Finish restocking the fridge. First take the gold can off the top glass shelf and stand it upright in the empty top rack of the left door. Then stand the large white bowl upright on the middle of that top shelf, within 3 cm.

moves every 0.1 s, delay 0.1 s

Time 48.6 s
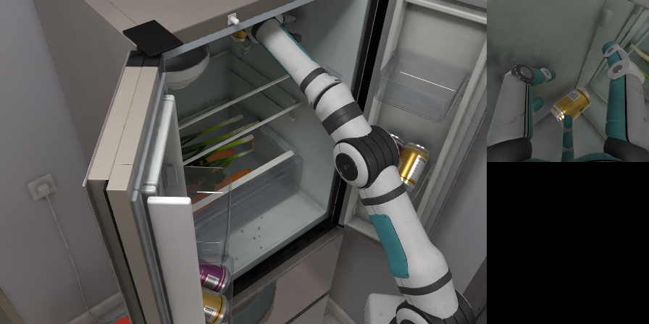C547 R518677540520559578403525505114t500455646i586472647m553573647r464550647l449483647e560671411

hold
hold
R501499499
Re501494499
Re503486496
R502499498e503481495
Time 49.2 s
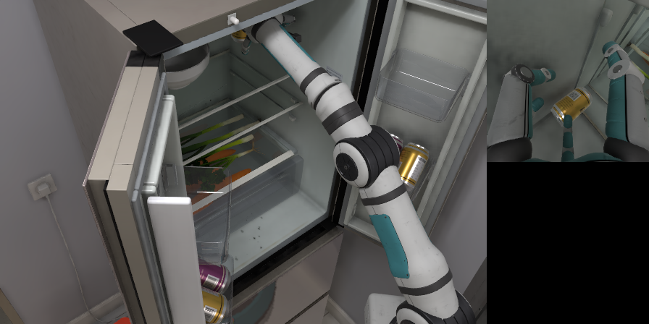C547 R518676540520559578403525505114t500455646i586472647m553573647r464550647l449483647e561668410

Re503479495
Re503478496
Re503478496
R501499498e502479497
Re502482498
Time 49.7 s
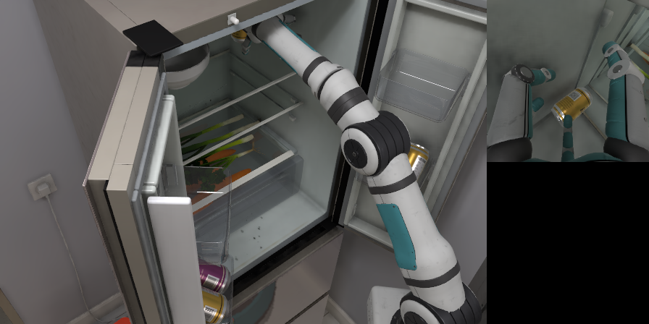C547 R518676540520559578403525505114t500455646i586472647m553573647r464550647l449483647e562656407

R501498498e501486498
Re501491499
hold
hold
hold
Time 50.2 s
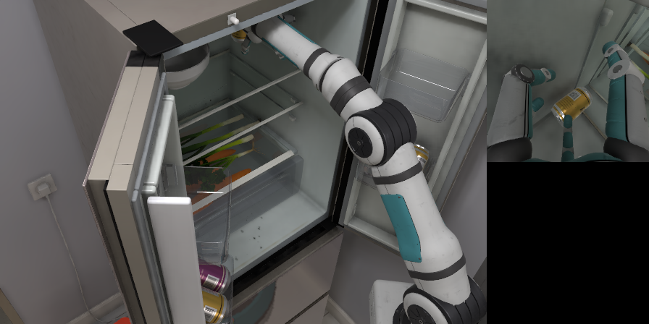C547 R518676540520559578403525505114t500455646i586472647m553573647r464550647l449483647e563652407

hold
R493498501501496500500
R483498504503491500500
R477498509504487500500
R475497514505486500500
R478498519505487500500
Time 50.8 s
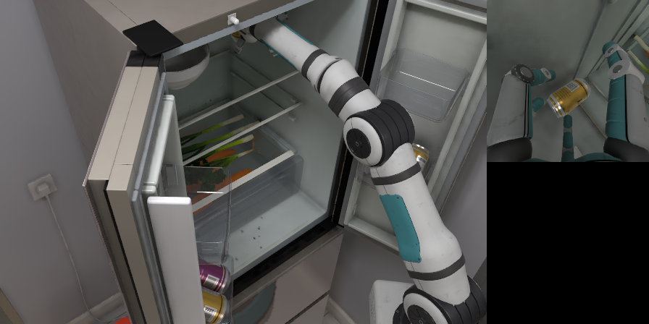C547 R511676543510556582403525495114t500455646i586472647m553573647r464550647l449483647e562653408

R483499522503489500500
R491499522502494501500
R496499520502497501500
R498499515
R500498510
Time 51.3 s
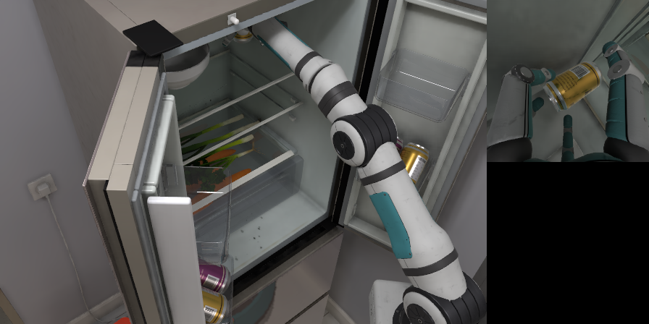C547 R502676556497552586405526480114t500455646i586472647m553573647r464550647l449483647e557666419

R502498504
R502498500500500500500
hold
hold
hold
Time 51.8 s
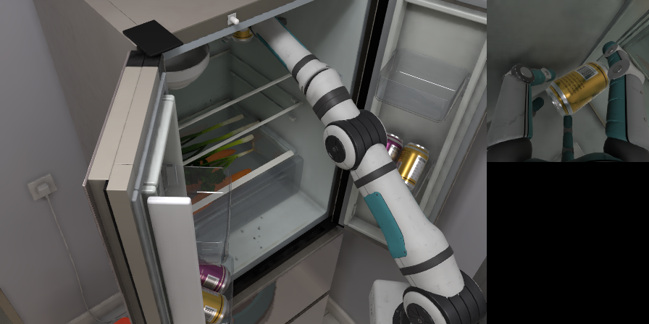C547 R502676558496552585405526480114t500455646i586472647m553573647r464550647l449483647e557670421

hold
R502499497
hold
hold
hold
hold
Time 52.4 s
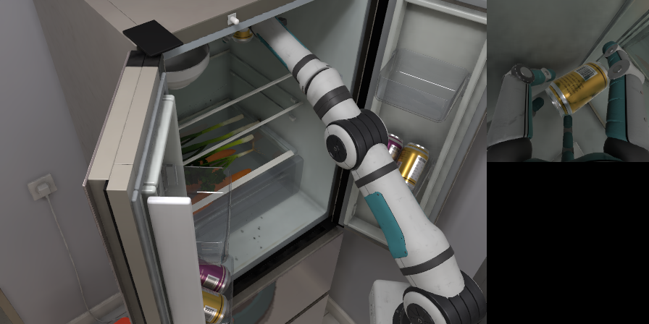C547 R502676558496552586406526480114t500455646i586472647m553573647r464550647l449483647e557669421

Rt500511503i513496493m508511493r508489500l506502500
Rt500509504i513495493r504495503
Rt500512502i512496493m508511493r506491501
Rt500516499i510496493m507509493r507491501
Rt500516498i509497493m506508493r508489499
Rt500515499r508489499
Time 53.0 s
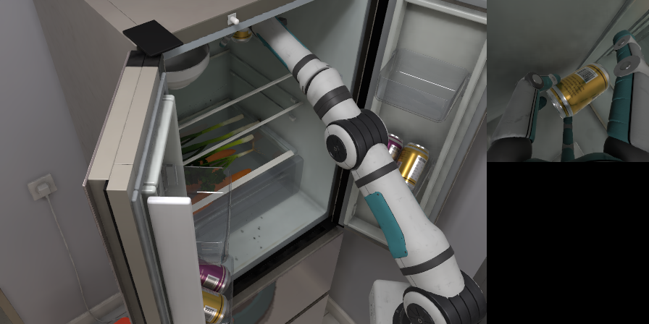C547 R502676558496552586406526480109t500470650i602467637m563587637r471541649l455485647e557669421

Rt500516497r508487498
Rt500517496
Rr508484497
Rt500514495r509483497
Rt500513495
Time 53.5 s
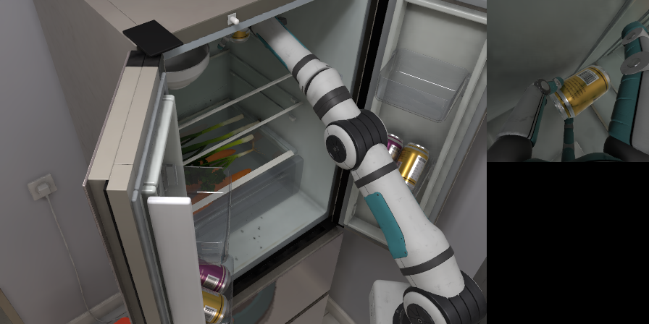C547 R502676558496551586406526480111t500475652i606465633m566591634r470545650l455485647e557669421

hold
R502500499
R502497499501500500500
R502493497
R502491488502498500500
